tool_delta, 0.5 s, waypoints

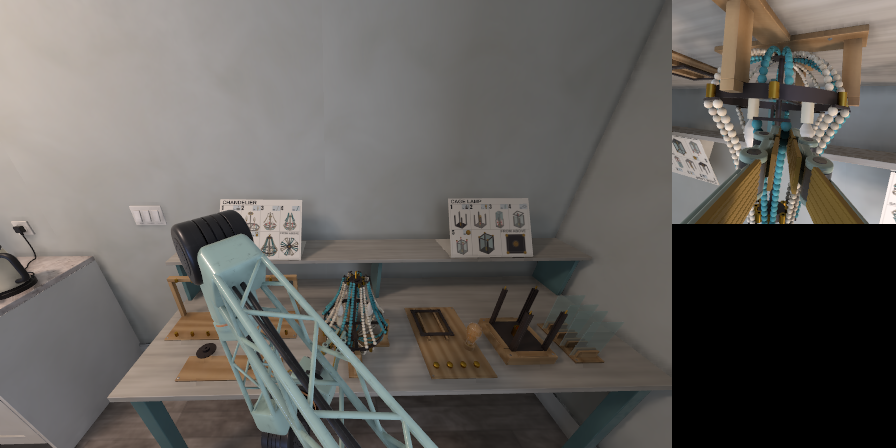R 11 728 574, 38 18 91, -92 -7 39, 11. Base. Camera 907, 0 42 91, 100 0 0

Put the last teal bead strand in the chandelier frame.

R507500501500500500489 B500500500
